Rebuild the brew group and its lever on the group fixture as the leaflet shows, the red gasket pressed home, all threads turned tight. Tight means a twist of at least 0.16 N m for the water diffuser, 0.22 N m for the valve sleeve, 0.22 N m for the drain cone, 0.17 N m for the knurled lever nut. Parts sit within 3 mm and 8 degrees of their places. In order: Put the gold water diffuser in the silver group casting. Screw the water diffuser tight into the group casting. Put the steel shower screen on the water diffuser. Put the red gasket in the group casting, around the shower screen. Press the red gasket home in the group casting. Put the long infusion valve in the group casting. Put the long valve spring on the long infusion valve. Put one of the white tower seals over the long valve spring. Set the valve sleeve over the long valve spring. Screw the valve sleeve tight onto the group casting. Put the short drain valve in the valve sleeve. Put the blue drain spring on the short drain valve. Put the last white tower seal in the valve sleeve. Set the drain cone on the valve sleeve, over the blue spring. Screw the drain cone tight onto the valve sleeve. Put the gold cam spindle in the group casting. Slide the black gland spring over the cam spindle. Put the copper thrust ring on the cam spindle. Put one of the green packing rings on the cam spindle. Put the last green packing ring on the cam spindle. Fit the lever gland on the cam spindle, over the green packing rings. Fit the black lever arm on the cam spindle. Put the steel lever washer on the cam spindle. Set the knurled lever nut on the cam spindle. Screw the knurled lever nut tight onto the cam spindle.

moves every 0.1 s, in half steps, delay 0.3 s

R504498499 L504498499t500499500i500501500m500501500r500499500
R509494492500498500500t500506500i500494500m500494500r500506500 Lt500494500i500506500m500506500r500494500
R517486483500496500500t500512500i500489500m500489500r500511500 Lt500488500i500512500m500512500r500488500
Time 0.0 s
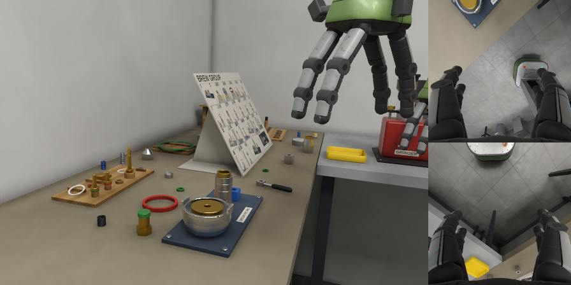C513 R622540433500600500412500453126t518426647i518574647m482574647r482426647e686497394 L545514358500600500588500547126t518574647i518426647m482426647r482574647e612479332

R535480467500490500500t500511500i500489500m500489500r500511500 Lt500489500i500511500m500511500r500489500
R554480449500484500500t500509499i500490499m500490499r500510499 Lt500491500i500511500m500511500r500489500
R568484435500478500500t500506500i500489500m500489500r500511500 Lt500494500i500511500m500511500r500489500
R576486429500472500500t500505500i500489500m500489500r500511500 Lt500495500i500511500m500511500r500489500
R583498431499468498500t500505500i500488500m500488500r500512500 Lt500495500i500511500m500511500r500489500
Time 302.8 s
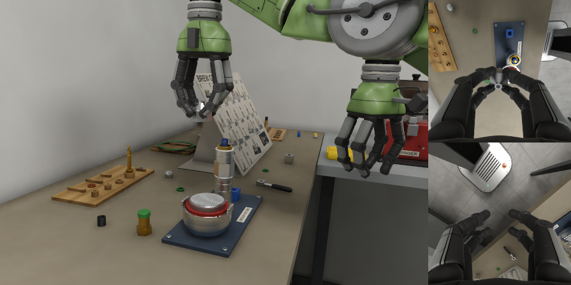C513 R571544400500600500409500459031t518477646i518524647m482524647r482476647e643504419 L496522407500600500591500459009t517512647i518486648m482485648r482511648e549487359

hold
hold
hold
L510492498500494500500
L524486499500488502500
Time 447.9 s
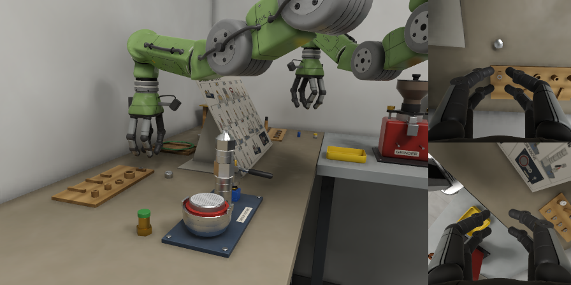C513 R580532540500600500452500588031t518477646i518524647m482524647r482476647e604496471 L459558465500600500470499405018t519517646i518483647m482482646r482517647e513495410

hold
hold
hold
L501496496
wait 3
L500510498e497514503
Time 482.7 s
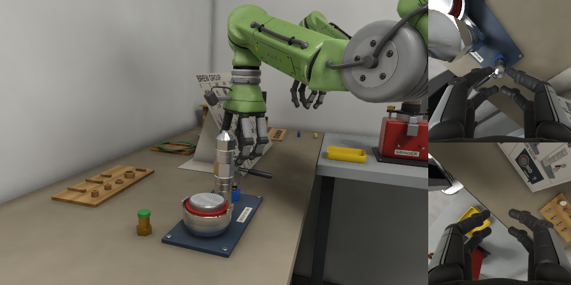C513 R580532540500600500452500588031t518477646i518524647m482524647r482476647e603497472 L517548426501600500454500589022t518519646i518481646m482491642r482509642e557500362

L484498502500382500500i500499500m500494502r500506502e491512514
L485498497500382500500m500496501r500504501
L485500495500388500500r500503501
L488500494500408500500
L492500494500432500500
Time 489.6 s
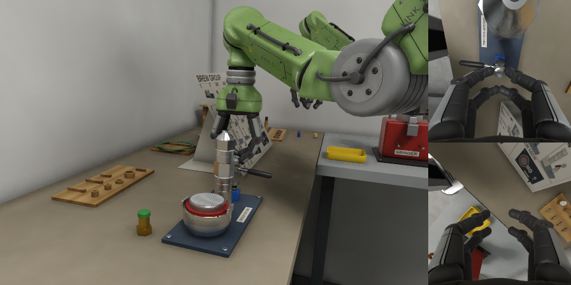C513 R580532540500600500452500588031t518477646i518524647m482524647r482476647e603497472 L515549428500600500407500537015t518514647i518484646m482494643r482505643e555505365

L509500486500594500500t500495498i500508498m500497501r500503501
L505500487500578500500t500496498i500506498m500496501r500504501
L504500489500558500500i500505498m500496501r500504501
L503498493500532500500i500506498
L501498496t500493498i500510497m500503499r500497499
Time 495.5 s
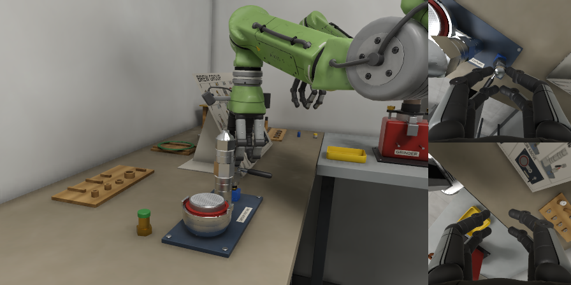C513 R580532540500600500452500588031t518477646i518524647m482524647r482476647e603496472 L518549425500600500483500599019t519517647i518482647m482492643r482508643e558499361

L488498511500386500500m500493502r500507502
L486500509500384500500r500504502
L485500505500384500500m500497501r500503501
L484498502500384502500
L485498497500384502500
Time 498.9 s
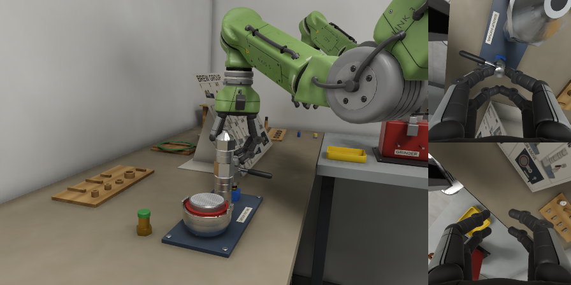C513 R580532540500600500452500588031t518477646i518524647m482524647r482476647e604496472 L514549428500600500401500511014t518515646i518484646m482495642r482505642e554507366

L511498487500598500500i500523490m500512494r500488494
L511498485500598500500t500486494i500521491m500510495r500490495
L507498486500586500500t500488495i500518493m500507497r500493497
L505498487500568500500t500490496i500515494m500505498r500496498
L502498491500544500500t500491497i500513495m500503499r500497499
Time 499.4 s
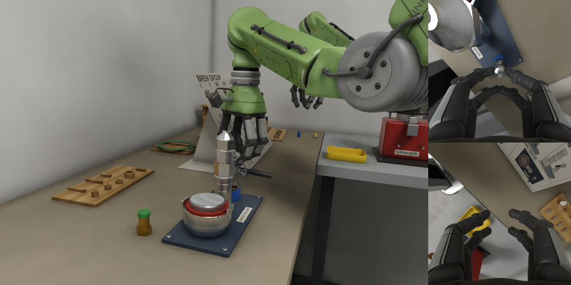C513 R580532540500600500452500588031t518477646i518524647m482524647r482476647e603496472 L517549426500600500445500583015t518515646i518484646m482495643r482506643e557503363

Lt500492497i500512496m500502499r500498499
Lt500493497i500511496m500501499r500499499
L502498498500500500500i501510497m500500499r500499500
Lt500494498i501509497m500499500r500500501
Lt500492497i501512496m500502500r500498500
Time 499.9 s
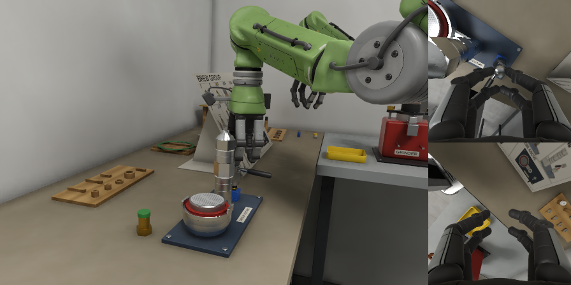C513 R580532540500600500452500588031t518477646i518524647m482524647r482476647e603496472 L518549425500600500484500599016t519516647i518484646m482494643r482507643e558500360

Lt500496499i500506498m500502500r500499499
Lt500500499i500501500m500501500r500500499
L502498498500498500500t500501500i500499500m500499500r500501500
Lt500501500i500498500m500498500r500502500
L500500500500486500500t500502500i500498500m500497500r500503500
L498500502500466500500t500503500i500497500m500497500r500503500
L497500507500438500500t500504499i500496499m500491501r500508501
L494498510500410500500t500502500i500498500m500490502r500509502
L490498512500390500500i500499500m500491502r500508502
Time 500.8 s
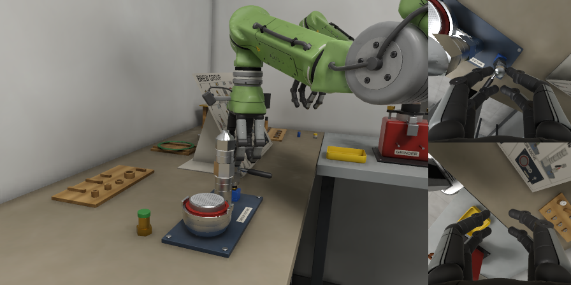C513 R580532540500600500452500588031t518477646i518524647m482524647r482476647e603496472 L518549425500600500478500597021t519519647i518481647m482491644r482510644e558501361

L488500511500384500500r500505502
L487500507500384500500m500497501r500503501
L484500502500384500500m500498501r500502501
L484498500500382502500
L483498496500382500500
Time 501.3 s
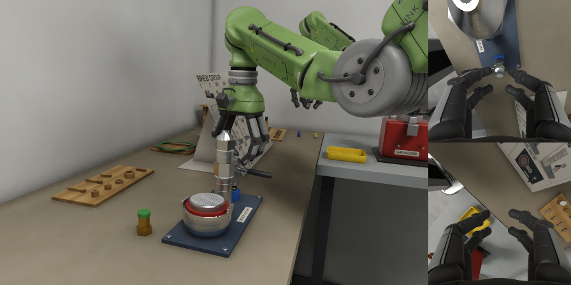C513 R580532540500600500452500588031t518477646i518524647m482524647r482476647e603496472 L515549428500600500412500547027t519521647i518479647m482480646r482520646e555505365

L487498495500396500500
L490500494500418500500
L495500495500448500500
L497500495500476500500
hold
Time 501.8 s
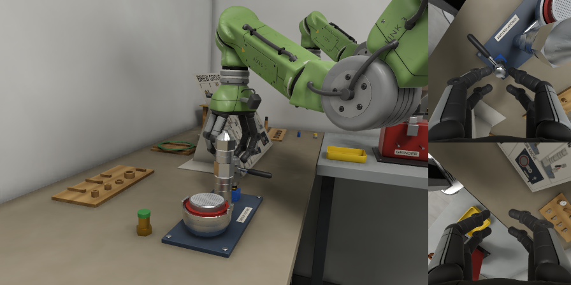C513 R580532540500600500452500588031t518477646i518524647m482524647r482476647e604496472 L511549428500600500412500452027t519521647i518479647m482479647r482521647e553510368

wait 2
L502498500500502500500t500494500i500505500m500505500r500495500
hold
L502498498500502500500t500494500i500505500m500505500r500495500
L502500498500506500500t500494498i500509497m500509497r500491497e502492498
L502500500500520500500t500482491i500526487m500524488r500475488
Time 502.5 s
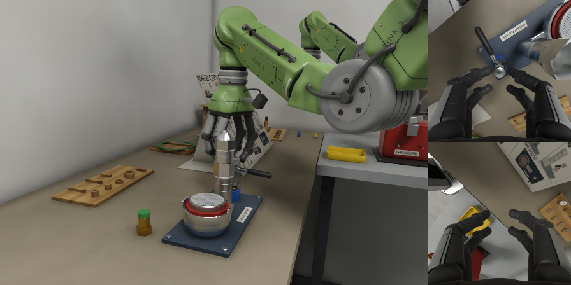C513 R580532540500600500452500588031t518477646i518524647m482524647r482476647e603496472 L510549427500600500421500438024t519520647i518480647m482480647r482520647e553511368

L506500501500538500500t500475486i500537478m500533480r500467480
L511500502500562500500t500480489i500531483m500520488r500480488
L513498503500584500500t500480491i500529486m500517492r500483491
L516498500500596500500t500481492i500528487m500516493r500484492
L516498498502596500500m500516492
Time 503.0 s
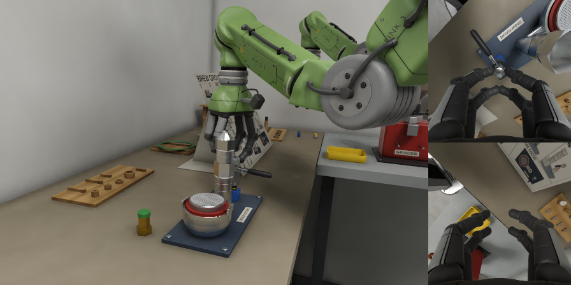C513 R580532540500600500452500588031t518477646i518524647m482524647r482476647e604496472 L511549428500600500413500450014t519514646i518484646m482495642r482505642e553509368

L517498494502596500500t499482492i500527487m500515492r500485492
L515498493500596500500t499484493i500524489m500512494r500487494
L514498491500598500500t499486494i500521491m500510495r500490495
L512498489500598500500t500487495i500520493m500508497r500492497
L511498487500596500500t500488495i500518493m500506497r500493497
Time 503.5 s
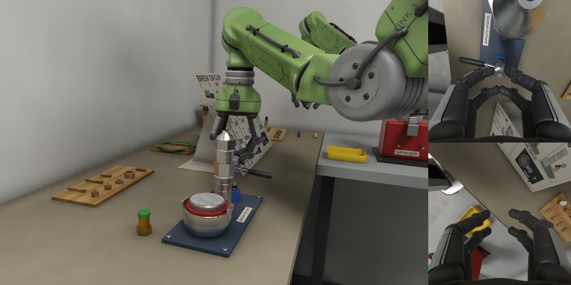C513 R580532540500600500452500588031t518477646i518524647m482524647r482476647e604496472 L514549428500600500402500520014t519515646i518484646m482495642r482505642e555506365

L509498486500594500500t500489496i500517494m500505498r500494498
L505498487500578500500t500490496i500515494m500503498r500496498
L504498489500556500500t500491497i500513495m500502499r500498499
L503500493500530500500t500492497i500511496m500501500r500499500
L501500496500512500500t499493497i500510496m500500501r500499500
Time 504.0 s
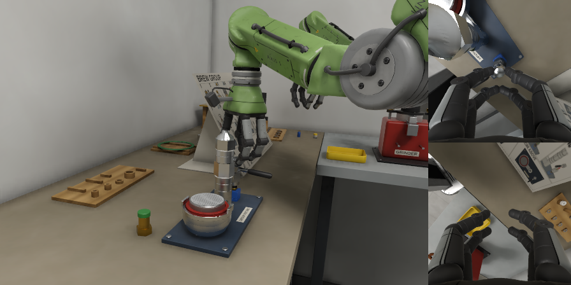C513 R580532540500600500452500588031t518477646i518524647m482524647r482476647e603496472 L517549426500600500459500591015t519515647i518484646m482494643r482506643e557502362

Li500510497m500499500r500501500
L502498498t500494498i500509497m500499500r500501500
Lt500495498i500506498
Lt500498499i500502499
L502500498500498500500t500501500i500499500
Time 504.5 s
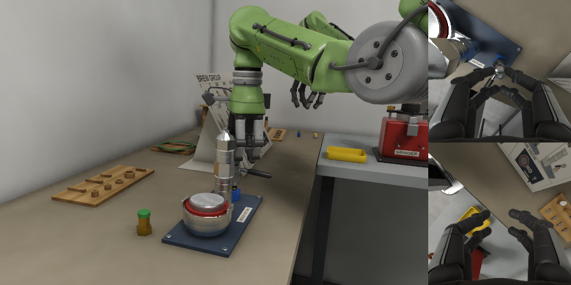C513 R580532540500600500452500588031t518477646i518524647m482524647r482476647e603496472 L518549425500600500485500599016t518516647i518484646m482493644r482507644e558500361

Lt500501500i500499500m500499500r500501500
L500500498500494500500t500502500i500499500m500498500r500502500
L500498502500478500500t500502500i500498500m500497500r500503500
L499498504500454500500t500505500i500495500m500492501r500508501
L496498509500422500500t500503500i500497500m500491502r500509502e494506510
L492500512500398502500m500492502r500509502e491510514
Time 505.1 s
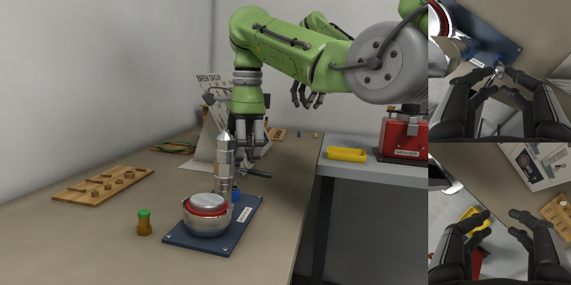C513 R580532540500600500452500588031t518477646i518524647m482524647r482476647e603496472 L518549425500600500481500598021t519518647i518481647m482491644r482509644e558500361

L488500511500386502500m500494502e489512517
Re500500500 L487500507500384500500r500504501e489520517
L485498505502382500500
L484498504500384500500
L483498498500384500500m500499500
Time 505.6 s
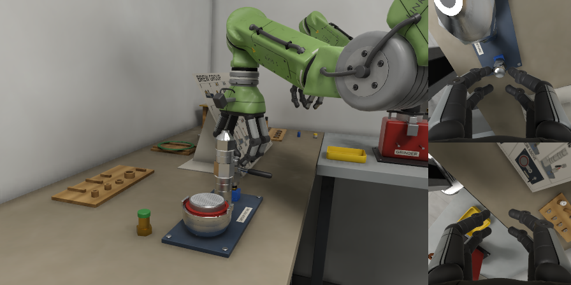C513 R580532540500600500452500588031t518477646i518524647m482524647r482476647e603497472 L516549428500600500417500556027t519522647i518478647m482480646r482520646e556503364

L485500495500386500500
L488500492500406500500
L492498494500432500500e498500502
L497498495500464500500
L499500496500486500500
